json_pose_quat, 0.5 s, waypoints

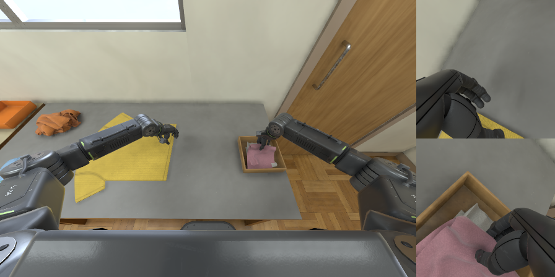R 492 -266 844, -43 0 -90, 90 0 -43, 0, tips 14 37 102, 18 49 104, 3 49 105, -10 45 103, -23 46 92. L 540 188 852, -7 5 -100, -82 57 9, 40, tips 12 -13 104, 18 -66 105, 3 -66 105, -11 -65 102, -23 -67 92. Base. Head 0 54. Camera 127 0 1445, 58 0 -82, 0 -100 0
{"right": {"position": [0.492, -0.266, 0.844], "rotation": [0.156, -0.690, -0.690, 0.153], "gripper": 0.000, "thumb": [0.014, 0.037, 0.102], "index": [0.018, 0.049, 0.104], "middle": [0.003, 0.049, 0.105], "ring": [-0.010, 0.045, 0.103], "little": [-0.023, 0.046, 0.092]}, "left": {"position": [0.540, 0.188, 0.852], "rotation": [0.017, 0.461, -0.886, -0.039], "gripper": 0.040, "thumb": [0.012, -0.013, 0.104], "index": [0.018, -0.066, 0.105], "middle": [0.003, -0.066, 0.105], "ring": [-0.011, -0.065, 0.102], "little": [-0.023, -0.067, 0.092]}, "base": [0.000, 0.000, 0.000], "head": [0.001, 0.950]}

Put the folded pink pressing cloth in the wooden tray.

{"right": {"position": [0.521, -0.267, 0.828], "rotation": [0.153, -0.690, -0.690, 0.152], "thumb": [0.014, 0.044, 0.100], "index": [0.018, 0.044, 0.102], "middle": [0.003, 0.045, 0.104]}, "left": {"thumb": [0.012, -0.014, 0.104], "index": [0.018, -0.067, 0.105]}}
